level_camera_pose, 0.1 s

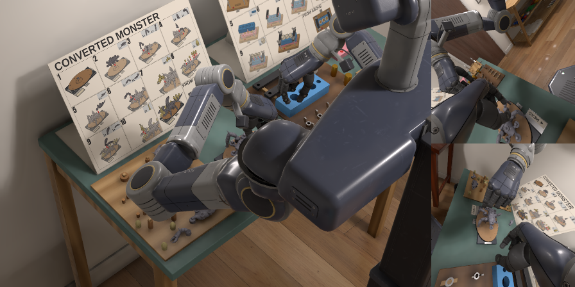R 213 1230 1300, 0 100 0, -98 0 -20, 6, tips 15 32 125, 15 62 126, 6 44 74, -10 40 66, -21 39 60. L 121 1239 1173, -2 100 2, -94 -1 -33, 6, tips 15 -32 124, 16 -62 125, 6 -43 74, -10 -40 66, -21 -39 60. Base. Camera 1345, 1 73 68, 100 -1 0
R553807575500600500402500480006t500500500i500500500m500500500r500500500l500500500 L530810543498600502406499467006t500500500i500500500m500500500r500500500l500500500 B500500500

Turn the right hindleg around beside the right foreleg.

Rr500500499 L529811542499600500401499484006
